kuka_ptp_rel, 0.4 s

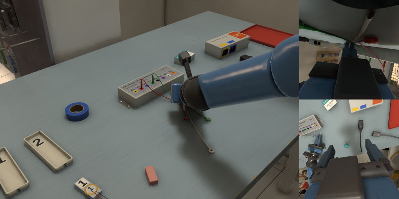R joints -10 29 85 0 -113 10, 585 -124 285, 0 0 -100, 0 -100 0, 94. L joints -1 7 46 91 -25 72, 551 115 18, 72 -44 -54, 52 85 0, 4. Torso joints 831. Camera 21 612 486, 67 -48 -56, -58 -81 0

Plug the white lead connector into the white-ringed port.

R: PTP_REL {A1 0.00, A2 -0.08, A3 0.18, A4 0.00, A5 -0.08, A6 0.00}
L: PTP_REL {A1 -0.01, A2 -1.86, A3 4.68, A4 -5.90, A5 -0.11, A6 6.52}
L: GRIP(0.3)
